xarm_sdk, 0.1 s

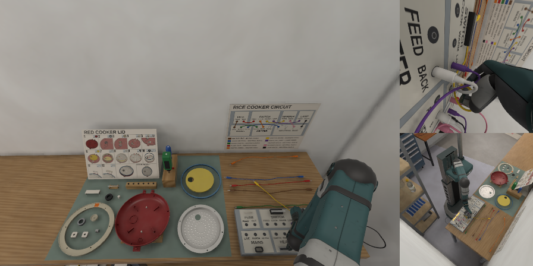R 466 -284 57, 23 -81 -54, 96 28 0, 0, tips 16 36 107, 18 56 110, 7 45 63. Base. Camera 24 181 940, 74 8 -66, 10 -99 0
arm.set_servo_cartesian([465.8, -283.8, 56.9, -179.8, 57.3, 106.4])
arm.set_gripper_position(0)
arm.move_thumb(15.8, 36.0, 106.8)
arm.move_index(18.3, 55.6, 110.1)
arm.move_middle(6.7, 45.2, 62.5)
base.move(0.0, 0.0, 0.0)

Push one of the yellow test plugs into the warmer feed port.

arm.set_servo_cartesian([458.8, -284.6, 53.8, -179.8, 57.3, 105.9])
arm.move_thumb(19.8, 55.1, 94.9)
arm.move_index(23.4, 35.6, 95.1)
arm.move_middle(6.8, 45.2, 62.6)
base.move(-0.1, 0.0, 0.0)
